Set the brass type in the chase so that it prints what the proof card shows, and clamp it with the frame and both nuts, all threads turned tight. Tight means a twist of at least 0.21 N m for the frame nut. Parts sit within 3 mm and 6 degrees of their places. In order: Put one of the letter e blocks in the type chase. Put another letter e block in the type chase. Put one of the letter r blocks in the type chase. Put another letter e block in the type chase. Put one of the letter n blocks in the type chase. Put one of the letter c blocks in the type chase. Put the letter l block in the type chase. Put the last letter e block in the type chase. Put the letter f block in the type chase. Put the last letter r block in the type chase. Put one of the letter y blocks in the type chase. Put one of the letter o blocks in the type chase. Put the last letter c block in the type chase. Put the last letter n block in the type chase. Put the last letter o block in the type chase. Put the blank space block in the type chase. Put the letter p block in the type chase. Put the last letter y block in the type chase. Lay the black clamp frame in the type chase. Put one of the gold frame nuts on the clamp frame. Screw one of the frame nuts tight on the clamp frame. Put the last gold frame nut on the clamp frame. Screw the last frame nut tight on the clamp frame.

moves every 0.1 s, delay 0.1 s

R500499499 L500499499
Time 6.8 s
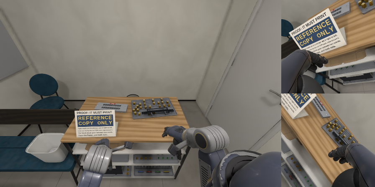C536 R535625321500600500462500592096t515488623i521606624m504606625r487607622l472604602e557638258 L460642318500600500538500408096t515512623i521394624m504394625r487393622l472396602e448637235 E477536

R500497499e500497500 L500497499
R500491498e499491499 L500490499e500491500
R500484498e499485499 L500484499e500485500
R500483499e499484500 L500484498e500484499
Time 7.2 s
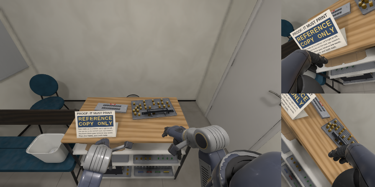C536 R535625321500600500462500592096t515488623i521606624m504606625r487607622l472604602e557639258 L460641318500600500538500408096t515512623i521394624m504394625r487393622l472396602e448638235 E477536

R499489499e498489500 L500490498e500489499
Re499496500 L499496499
hold
hold
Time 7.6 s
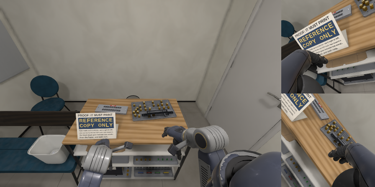C536 R535626322500600500462500593096t515488623i521606624m504606625r487607622l472604602e556638258 L460642318500600500538500408096t515512623i521394624m504394625r487393622l472396602e448637235 E477536

hold
hold
B501499502
B506495510
B513489522
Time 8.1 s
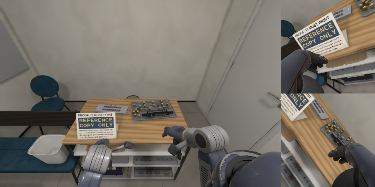C536 R535625322500600500462500592096t515488623i521606624m504606625r487607622l472604602e557638258 L460642318500600500538500408096t515512623i521394624m504394625r487393622l472396602e448637235 E477536

B520484535
B527479546
B533474555
B537471563
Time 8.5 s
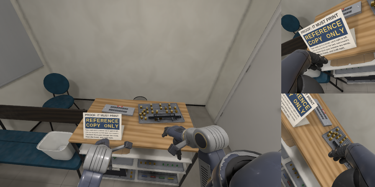C536 R535625322500600500462500592096t515488623i521606624m504606625r487607622l472604602e557638263 L460641319500600500538500408096t515512623i521394624m504394625r487393622l472396602e449637237 E477536

B541469569
B543468573
B544467575
B544467574
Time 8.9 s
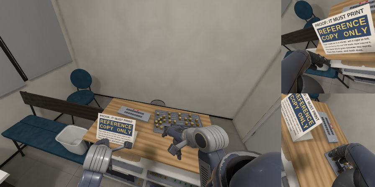C536 R535626322500600500462500592096t515488623i521606624m504606625r487607622l472604602e556638263 L460642318500600500538500408096t515512623i521394624m504394625r487393622l472396602e448637237 E477536

B543468572
B540470567
B536473561
B530476552
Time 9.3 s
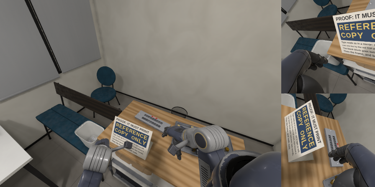C536 R535626321500600499462500592096t515488623i521606624m504606625r487607622l472604602e556638261 L460642318500600500538500408096t515512623i521394624m504394625r487393622l472396602e448637235 E477536

B524480542
B518486531
B511492519
hold
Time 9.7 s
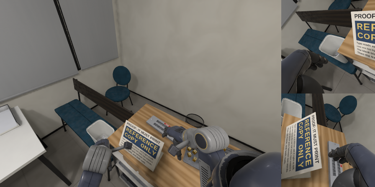C536 R535626321500600499462500592096t515488623i521606624m504606625r487607622l472604602e556638257 L460642317500600500538500408096t515512623i521394624m504394625r487393622l472396602e448637234 E477536

hold
hold
hold
hold
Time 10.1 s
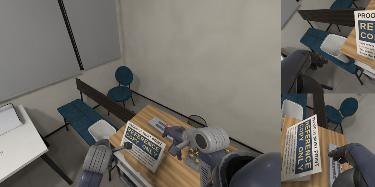C536 R535625321500600500462500592096t515488623i521606624m504606625r487607622l472604602e557638258 L460641318500600500538500408096t515512623i521394624m504394625r487393622l472396602e449637235 E477536

hold
hold
hold
hold
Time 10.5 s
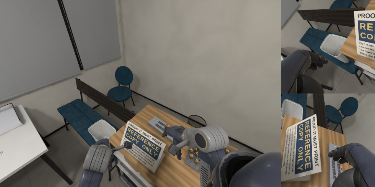C536 R535626321500600500462500592096t515488623i521606624m504606625r487607622l472604602e557638257 L460642318500600500538500408096t515512623i521394624m504394625r487393622l472396602e448637235 E477536

hold
E497501
E479510
E449524
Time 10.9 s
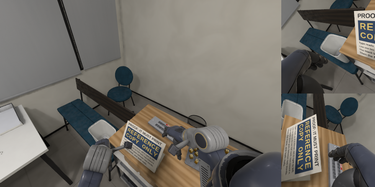C536 R535625322500600500462500592096t515488623i521606624m504606625r487607622l472604602e557638258 L460642318500600500538500408096t515512623i521394624m504394625r487393622l472396602e448637235 E477536

E417539
E394550
E387554
E399548
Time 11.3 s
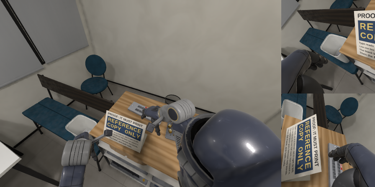C546 R499622330500600500431500573096t515488623i521606624m504606625r487607622l472604602e542634278 L430638300500600500569500428096t515512623i521394624m504394625r487393622l472396602e449633218 E456545

E427534
hold
hold
hold
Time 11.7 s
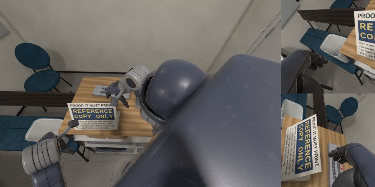C554 R468619327500600500412500548096t515488623i521606624m504606625r487607622l472604602e525631291 L412635278500600500588500452096t515512623i521394624m504394625r487393622l472396602e455630205 E439554

hold
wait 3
Rm500499500
Ri498500500m500485500r500492501l500499501
Ri496500500m500453485r500462496l502480507
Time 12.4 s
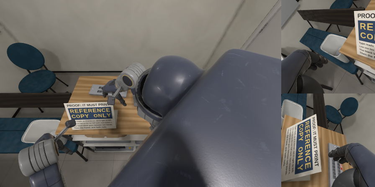C554 R467619327500600500412500547096t515488623i521606624m504606625r487607622l472604602e524631291 L411635277500600500588500453096t515512623i521394624m504394625r487393622l472396602e455630205 E438554

Ri495500500m501445465r502437471l505448498
Rm502459453r502447450l507438471
Ri498500500m502483465r502474452l505459452
Rm501495483r501496473l502487464
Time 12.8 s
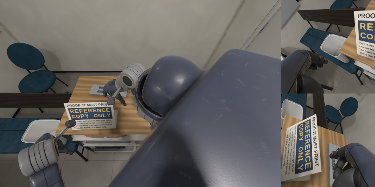C554 R467619327500600500412500547074t515488623i516604624m505548592r489544594l477552599e524631291 L411635277500600500588500453096t515512623i521394624m504394625r487393622l472396602e455630205 E438554

Rl500500483
hold
R504500502500502500500t500508501i500492501r500500499l501501497
R510502507500506499500t500512501i500489501e492502489
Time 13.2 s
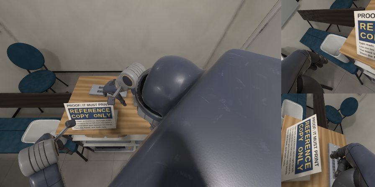C554 R467619327500600500412500548071t515488623i515605624m506543575r490540567l478538561e524631291 L411635277500600500588500453096t515512623i521394624m504394625r487393622l472396602e455630205 E438554

R518504513499511499500t500513501i500487501e486503482
R524506518499515499500t500513500i500487500e485503481
R530508523499519498500t500513500i500486500e487502485
R536510528498523497500t500513500i500488500e491501491
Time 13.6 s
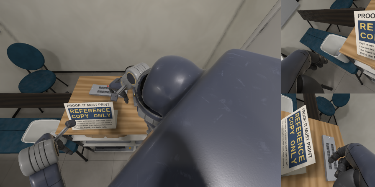C554 R474621333501600498420502560049t515503624i516590625m506543575r490540566l479539560e519632285 L411635277500600500588500453096t515512623i521394624m504394625r487393622l472396602e455630205 E438554

R540511532498526497500t500512500i500487500e495500497
R541511533498527498500t500510500i500488500e499500503
R541510533498528498500t500509500i500495500e502500508
R541510533498528498500t500508500i500496500e504499513
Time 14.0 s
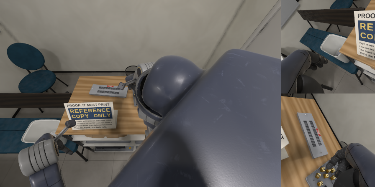C554 R493626348503600493453508588024t515519624i516572625m506543575r490540566l479539560e517632284 L411635277500600500588500453096t515512623i521394624m504394625r487393622l472396602e455630205 E438554

R541510533498528498500t500501499i500495499m500500499r500500499l500500499e506499516
R541510534498528499500t501511497i501483496m500500497r500500497l500500498e508498518
R540509533497528499500t500502500i500498500m500501500r500500499l500500499
R539509531497527499500t501513498i501491498m500500499r500500499l500500499
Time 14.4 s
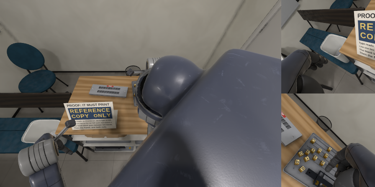C554 R509630361501599488489512599014t515525623i516565624m506543573r490540565l479539559e519632290 L411635277500600500588500453096t515512623i521394624m504394625r487393622l472396602e455630205 E438554

R535508527498524500500t499496501i499508502m500500502r500500502l500500501
R529506523499521500500t499496501m500500501
R521504517499517500500
R515503511500513500500
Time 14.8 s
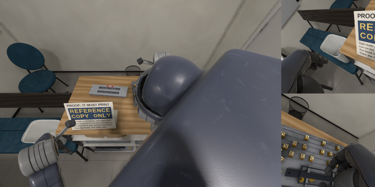C554 R524635373495599484526517595012t515528624i516566625m506543574r490540566l479539559e523630298 L411635277500600500588500453096t515512623i521394624m504394625r487393622l472396602e455630205 E438554

R509501506500508499500
hold
R501499499500501500500
hold
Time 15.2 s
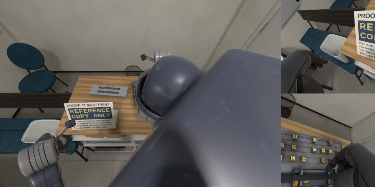C554 R528636377494598484538518591016t515525624i515568625m506544574r490540566l479539560e524629301 L411635277500600500588500453096t515512623i521394624m504394625r487393622l472396602e455630205 E438554

hold
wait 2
R500499497
hold
hold
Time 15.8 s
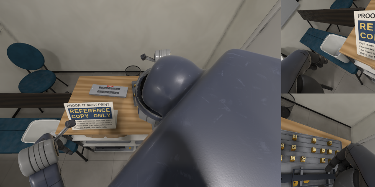C554 R528635377493598484538518591016t515525624i515568625m506544574r490540566l479539560e524629301 L411635277500600500588500453096t515512623i521394624m504394625r487393622l472396602e455630205 E438554

hold
R509499497500502500500
R518499495500506500500
R526499493500509500500
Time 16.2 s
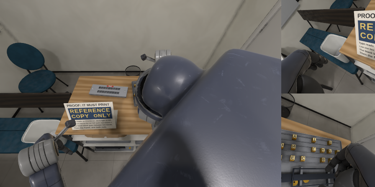C554 R530635376493598484539518590016t515525624i515568625m506544574r490540566l479539560e524629301 L411635277500600500588500453096t515512623i521394624m504394625r487393622l472396602e455630205 E438554

R533499492500510500500e498500499
R541499491501510500500e495500501
R547499489501510500500e496500504
R548500488500511500500e500499506
